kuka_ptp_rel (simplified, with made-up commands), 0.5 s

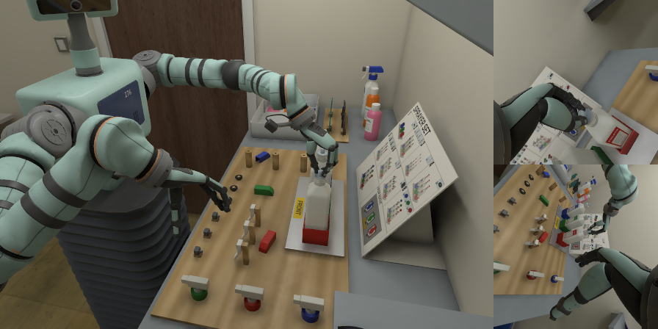R joints 27 70 6 122 112 -100 11, 430 -322 271, 28 -20 -94, 57 82 0, 81, tips 13 -10 103, 20 89 104, 6 90 105. L joints 91 18 -64 59 80 -80 70, 625 -59 227, 3 -4 -100, -97 25 -4, 2, tips 13 -30 104, 21 -48 106, 5 -41 104. Torso joints 318. Base. Camera 635 -724 647, -24 82 -52, 97 24 -5

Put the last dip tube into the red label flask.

L: GRIP(5.7)
L: SET_thumb({thumb_x -3.6, thumb_y 10.4, thumb_z 2.4})
L: SET_index({index_x 2.2, index_y -8.1, index_z 2.3})
L: SET_middle({middle_x 0.0, middle_y -2.2, middle_z 0.1})
